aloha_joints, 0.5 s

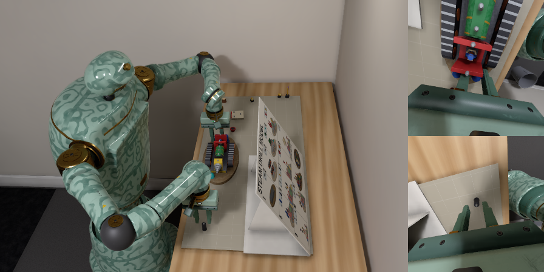R joints 104 44 -95 115 -123 104 -63, 468 -180 65, 0 -1 -100, -98 -18 0, 29. L joints 84 60 -76 132 121 -116 -149, 395 235 52, 0 0 -100, -98 -19 0, 26. Torso joints 232. Base. Camera 835 -980 1152, -29 71 -64, 95 30 -10
[1.473, 1.047, -1.318, 2.310, 2.113, -2.030, -2.609, 0.23, 1.823, 0.774, -1.658, 1.999, -2.154, 1.823, -1.095, 0.27, 0.232, 0.000, 0.000, 0.000]

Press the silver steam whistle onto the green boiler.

[1.511, 1.049, -1.316, 2.314, 2.163, -2.051, -2.593, 0.23, 1.821, 0.774, -1.659, 1.999, -2.154, 1.822, -1.095, 0.27, 0.232, 0.000, 0.000, 0.000]
